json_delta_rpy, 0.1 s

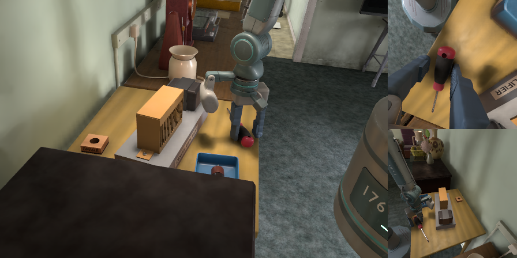R 250 -382 19, 0 0 -100, 97 -23 -1, 47. Base. Camera 672 227 519, -36 -75 -56, -92 39 7

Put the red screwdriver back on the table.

{"arm": {"position": {"x": 0.4, "y": 0.0, "z": 11.9}}}
